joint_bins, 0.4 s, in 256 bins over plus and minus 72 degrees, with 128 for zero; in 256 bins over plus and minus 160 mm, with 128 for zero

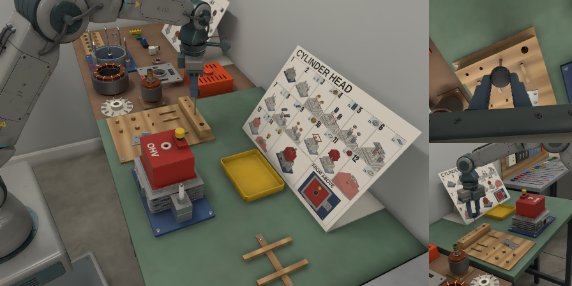R joints -5 35 6 76 -4 70 41, 642 92 934, 1 0 -100, -50 -87 0, 28. Torso joints 399. Base. Camera 188 -606 1454, 46 59 -66, 81 -58 5

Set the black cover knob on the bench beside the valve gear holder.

128 129 128 129 128 126 128 34 128 128 128 128
